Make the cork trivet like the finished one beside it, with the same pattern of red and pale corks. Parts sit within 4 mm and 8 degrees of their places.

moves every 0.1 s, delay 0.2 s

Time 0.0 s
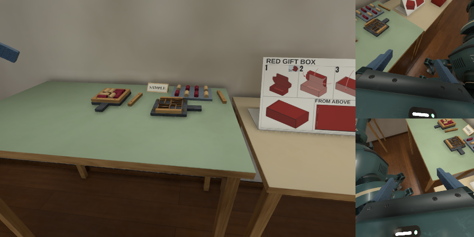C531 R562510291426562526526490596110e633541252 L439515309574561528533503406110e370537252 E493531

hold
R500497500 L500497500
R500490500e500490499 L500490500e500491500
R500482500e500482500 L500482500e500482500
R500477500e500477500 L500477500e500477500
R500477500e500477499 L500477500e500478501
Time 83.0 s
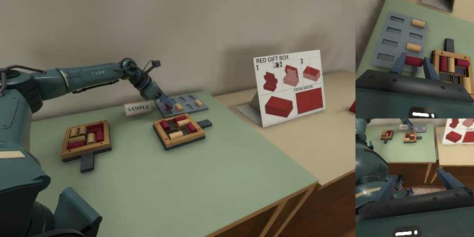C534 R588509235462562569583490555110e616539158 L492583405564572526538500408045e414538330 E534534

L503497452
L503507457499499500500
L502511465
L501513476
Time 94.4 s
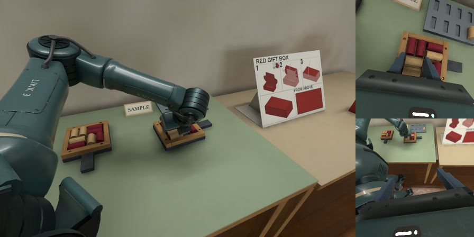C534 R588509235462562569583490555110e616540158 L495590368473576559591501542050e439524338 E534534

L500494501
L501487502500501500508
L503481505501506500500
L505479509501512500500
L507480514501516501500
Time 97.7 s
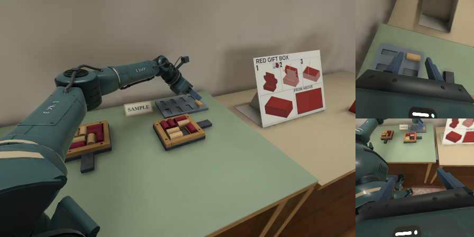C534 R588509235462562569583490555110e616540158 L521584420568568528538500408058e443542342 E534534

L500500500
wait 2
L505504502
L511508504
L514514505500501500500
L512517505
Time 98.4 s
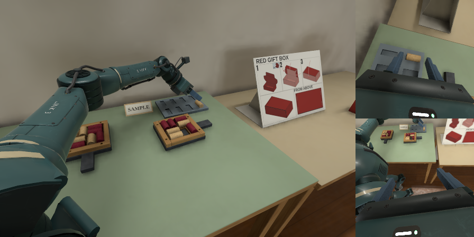C534 R588509235462562569583490555110e616540158 L522585420568568527538500407058e444542342 E534534

L508516504
L504511502
L501505500
L500502500
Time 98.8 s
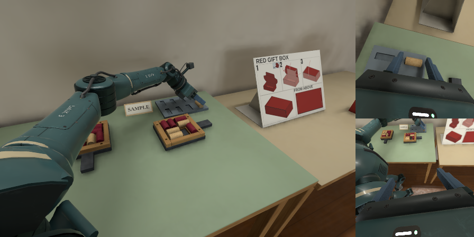C534 R588509235462562569583490555110e616540158 L526591422568568527537500407058e452546342 E534534

hold
L500500500500500500482
hold
hold
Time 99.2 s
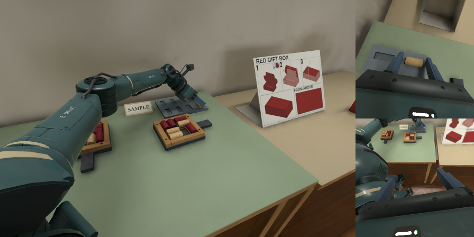C534 R588509235462562569583490555110e616540158 L526592422568568527537500407058e452547342 E534534

hold
hold
hold
L500500500500500500494
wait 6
L500494500
L499486498
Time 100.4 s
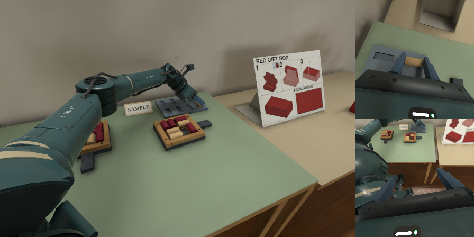C534 R588509235462562569583490555110e616540158 L526592422568568527537500407045e452546342 E534534

L496474492501500501500
L493466484502499501500e471475497
L488466471502499501500e458470492
L485474459502499502500e451475487
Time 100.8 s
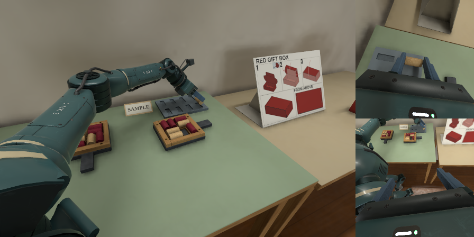C534 R588509235462562569583490555110e616540158 L526585420567568528537501407045e449543342 E534534

L482485452
L481492449502499501500
L480500448502499501500
L481503447502500502500
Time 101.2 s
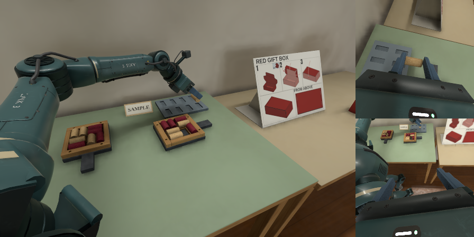C534 R588509235462562569583490555110e616540158 L519575403566569531539504408045e430533337 E534534

L481506448501500502500
L481508450502499502500
L483510456
L486512463501500501500
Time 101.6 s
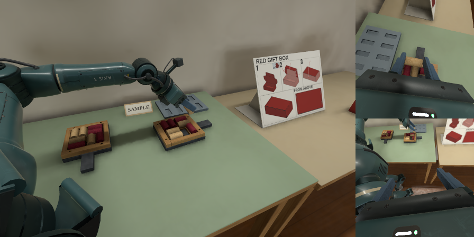C534 R588509235462562569583490555110e616540158 L511577382564569534540508409045e412534328 E534534

L490512474501500501500
L494509484
L497505492500500501500
L499503497
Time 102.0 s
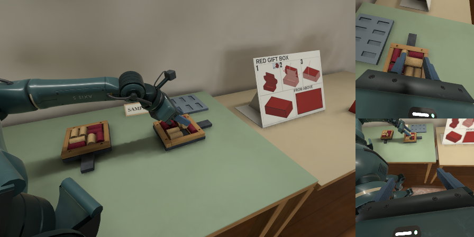C534 R588509235462562569583490555110e616540158 L506581368563569537541511409045e402539321 E534534

hold
hold
hold
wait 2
L503502502
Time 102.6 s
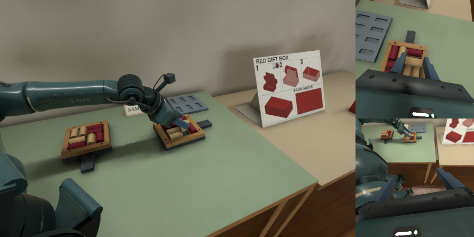C534 R588509235462562569583490555110e616540158 L506582366562569536541511409045e401539320 E534534

L506504504
L507509504
L505514502
L503515501
L501512501
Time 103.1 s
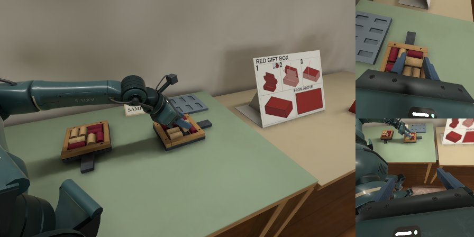C534 R588509235462562569583490555110e616540158 L507584368562569536541511409045e403539322 E534534

L500508500e501496500
L500504500e501497501
L500501500
hold
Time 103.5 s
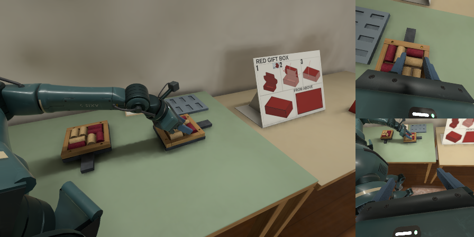C534 R588509235462562569583490555110e616540158 L508589368562569536541511409045e405538323 E534534

hold
hold
L500500500499500500510
L500500500499500500505
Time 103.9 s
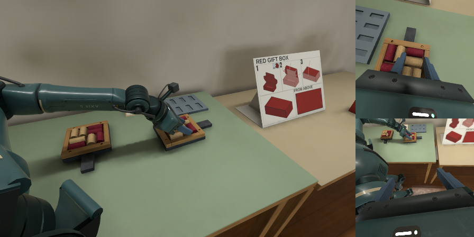C534 R588510235462562569583490555110e616540158 L508590368562569536541511409045e404539323 E534534

hold
hold
L500496500
L500490499501500500500
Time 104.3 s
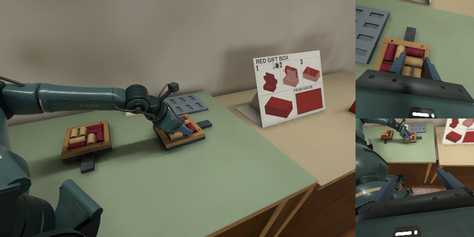C534 R588510235462562569583490555110e616540158 L508590368562570536541510409050e405539323 E534534

L499487499500497500460
L499488500499491500460
L499491501497485500460
L499493500497482500500
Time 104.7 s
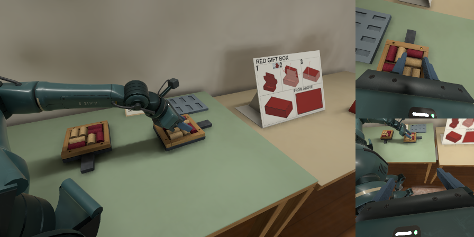C534 R588510235462562569583490555110e616540158 L508586368561570538544510411037e404538322 E534534

L499494500497480500500
L498495500496480499500
L498496499496480499500
L497497498496480499500e514492509
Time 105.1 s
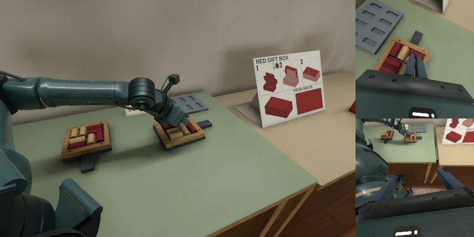C534 R588510235462562569583490555110e616540158 L507583368550571549565507425001e407537325 E534534

L498498498497481499500
L498500498498483498500
L497502498498487499500
L498502498498491499500
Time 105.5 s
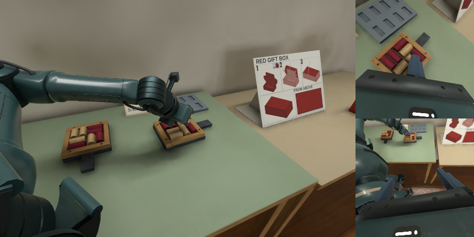C534 R588509235462562569583490555110e616540158 L506581367536573558584502445000e412534328 E534534

L499501499499495500500
hold
L500500500500499500500
hold
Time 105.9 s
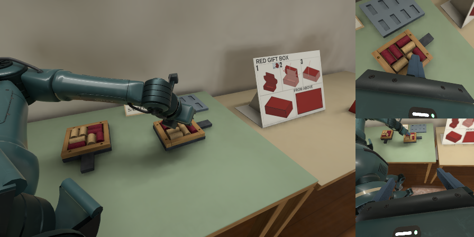C534 R588509235462562569583490555110e616540158 L506582367530574560589501455000e415533330 E534534

hold
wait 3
L502504504
L504507507
L504511507499501500500e503498502
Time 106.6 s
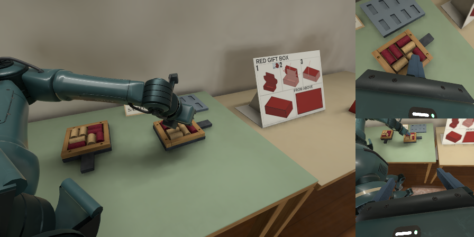C534 R588509235462562569583490555110e616540158 L506582367530574560590500456000e415533330 E534534

L502512504
L501511502
L500510501
L499509500
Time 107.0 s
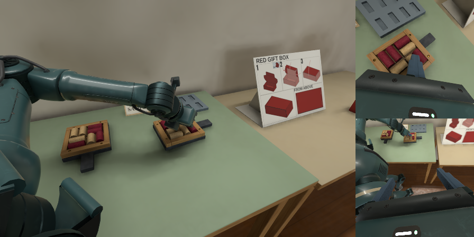C534 R588509235462562569583490555110e616539158 L507587369530575559589500455000e417533331 E534534

L499509500
L498512500
L498515499
L497518499
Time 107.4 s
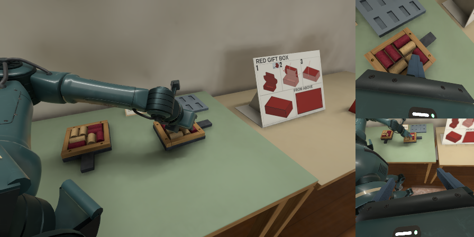C534 R588509235462562569583490555110e616539158 L507588370531573561589500455000e417534332 E534534

L497518498
L497518498
hold
hold
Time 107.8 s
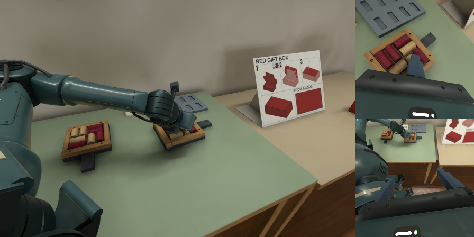C534 R588509235462562569583490555110e616539159 L507589370532572562589500455000e417534332 E534534

L498507499
L501497501
L508492504
L515490506
L515495505
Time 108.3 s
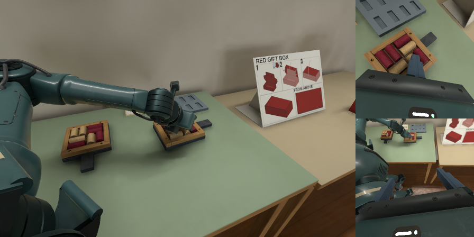C534 R588509235462562569583490555110e616539158 L507588369531574560589500455000e417534331 E534534

L512501504
L506506503
L502508501e504499502
L499509500
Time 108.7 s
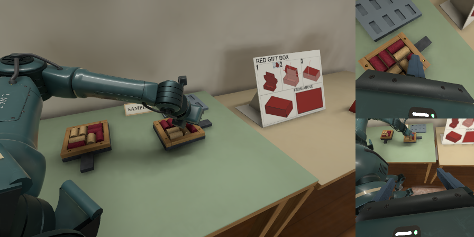C534 R588509235462562569583490555110e616539158 L513586372530574560589500455000e422532334 E534534

L499510499
L498513499
L498514500
L498516499
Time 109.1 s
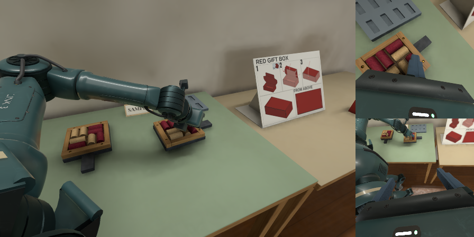C534 R588510235462562569583490555110e616540159 L513589372531574560589500455000e423533335 E534534

L497518499
L497519499
hold
hold
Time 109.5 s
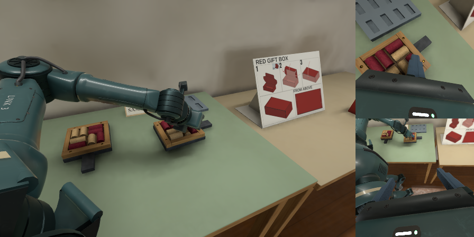C534 R588510235462562569583490555110e616540159 L513589373532572562589500455000e423534335 E534534

L499507500
L498497502
L491492510
L484490519
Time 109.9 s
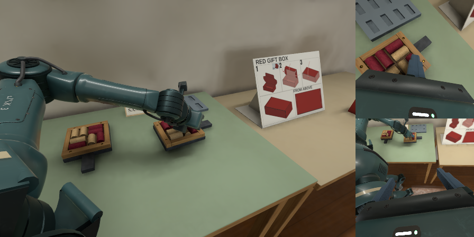C534 R588510235462562569583490555110e616540159 L513589372531572561589500455000e423533335 E534534

L482495519
L486501515e489500494
L492506509
L497508503
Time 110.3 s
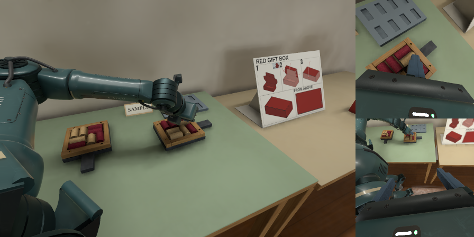C534 R588509235462562569583490555110e616540158 L508586378530574560589500455000e419534332 E534534

L499510500
L499510499
L499513499
L498516499
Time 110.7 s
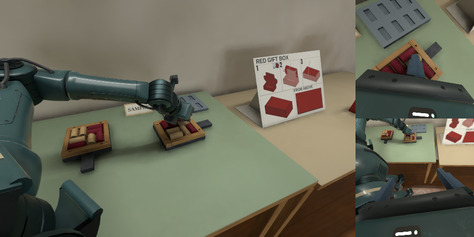C534 R588509235462562569583490555110e616540158 L506588380530574560589500455000e417534332 E534534

L498519499
L498520499
hold
hold
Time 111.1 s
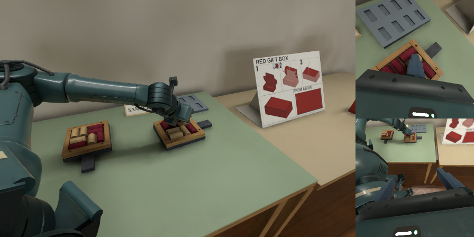C534 R588509235462562569583490555110e616540159 L506589380531572562589500455000e417535332 E534534

L497520499
hold
L497518499
L499508500
L499498501
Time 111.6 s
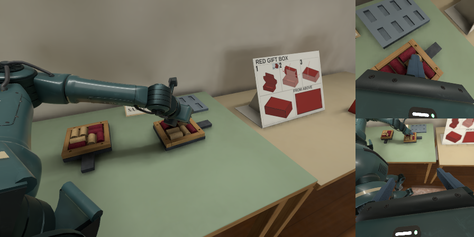C534 R588509235462562569583490555110e616540159 L506589381532571562589500455000e416535332 E534534

L497493508
L494490515
L494495515
L495500511
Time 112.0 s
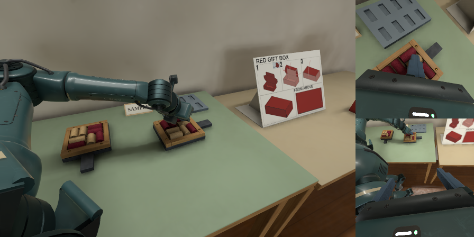C534 R588509235462562569583490555110e616539158 L505587381530574560589500455000e417534331 E534534

L497506506
L498508502e500499500
L499510500
L500510499
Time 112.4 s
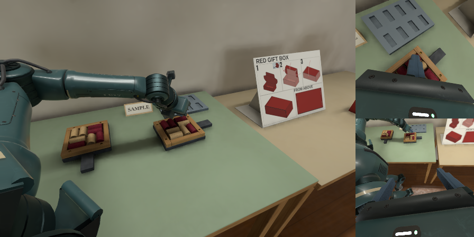C534 R588509235462562569583490555110e616540158 L503588386530575559589500455000e416534331 E534534

L499514499
L498517499
L498517499
L497520499
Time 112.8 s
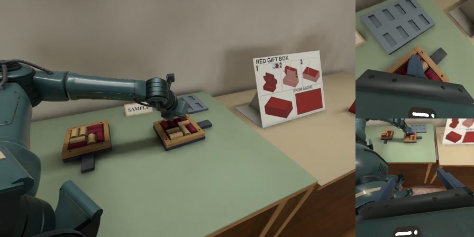C534 R588509235462562569583490555110e616540159 L503589386531573561589500455000e416535331 E534534

hold
hold
L499508500
L498498499
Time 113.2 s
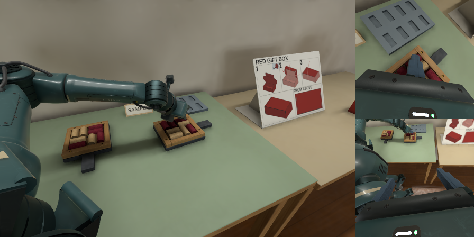C534 R588510235462562569583490555110e616540159 L503589387532572562589500455000e416535331 E534534

L491492491
L482490483
L481494481
L485501486
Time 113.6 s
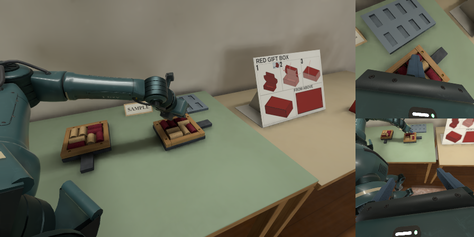C534 R588509235462562569583490555110e616540158 L502587385530574560589500455000e414535330 E534534

L492506493
L496509497
L499510499
L499510500
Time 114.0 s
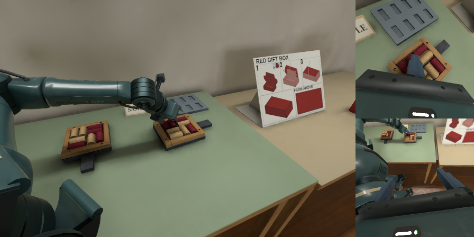C534 R588509235462562569583490555110e616540158 L495587379530574560589500455000e407537325 E534534

L499513499
L498516499
L498517500
L498518499
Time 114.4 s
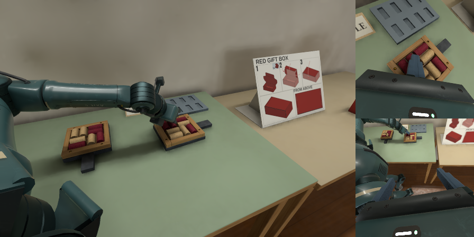C534 R588509235462562569583490555110e616540159 L495589379531573561589500455000e407538325 E534534

hold
L498519500
hold
hold
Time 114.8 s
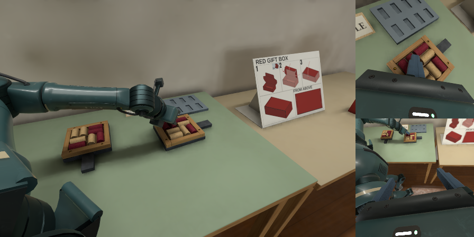C534 R588510235462562569583490555110e616540159 L495589379532572562589500455000e407539325 E534534

L499507500e503495502
L498497500
L493492497
L487489494
L486494493
